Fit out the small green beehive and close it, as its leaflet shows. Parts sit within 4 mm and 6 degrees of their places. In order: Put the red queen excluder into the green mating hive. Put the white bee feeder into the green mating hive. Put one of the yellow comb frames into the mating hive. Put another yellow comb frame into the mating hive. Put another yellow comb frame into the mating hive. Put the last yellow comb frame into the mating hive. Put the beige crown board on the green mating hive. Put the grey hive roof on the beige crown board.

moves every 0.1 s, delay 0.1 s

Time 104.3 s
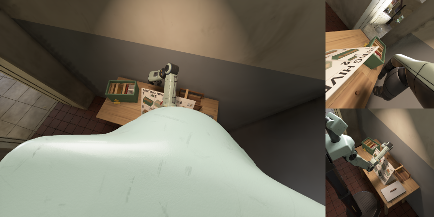C566 R491686387504597524403499522012t519534649i520579650m508552590r487549579e508654290

R554504494498502499500
R554504493498502499500
R554504492498502499500
R553504492498502499500
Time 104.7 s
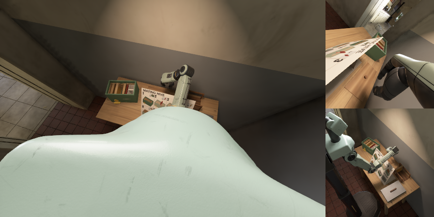C566 R515688383505598521403500525012t519534649i520579650m508552590r487549579e517653290

R553505492
R553506492498501499500
R552508491498502499500
R548511491
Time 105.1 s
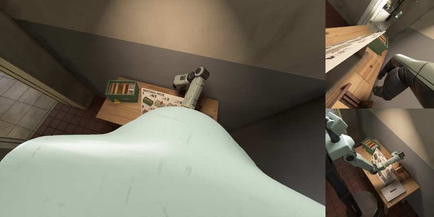C566 R538690380506598519404500527012t519534649i520579650m508552590r487549579e526650291

R543515492499501499500
R531518495
R518520497499501499500
R507517499
